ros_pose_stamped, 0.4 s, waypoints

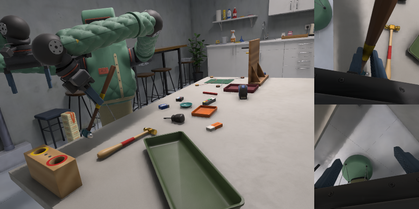R 707 -326 199, 0 0 -100, 0 -100 0, 110. L 866 -100 145, -22 47 -86, 91 41 -1, 18. Camera 1556 -78 311, -92 24 -29, 29 95 -11
right_pose: {position: {x: 0.7066, y: -0.3259, z: 0.1992}, orientation: {x: -1.000, y: 0.000, z: 0.001, w: 0.000}}
right_gripper: {position: 0.1100}
left_pose: {position: {x: 0.8656, y: -0.1001, z: 0.1446}, orientation: {x: -0.525, y: -0.808, z: -0.143, w: 0.227}}
left_gripper: {position: 0.0175}

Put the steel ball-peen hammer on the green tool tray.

right_pose: {position: {x: 0.7063, y: -0.3246, z: 0.1997}, orientation: {x: -1.000, y: 0.000, z: 0.001, w: 0.000}}
left_pose: {position: {x: 0.9159, y: -0.0653, z: 0.1799}, orientation: {x: -0.730, y: -0.630, z: -0.204, w: 0.169}}
left_gripper: {position: 0.0000}
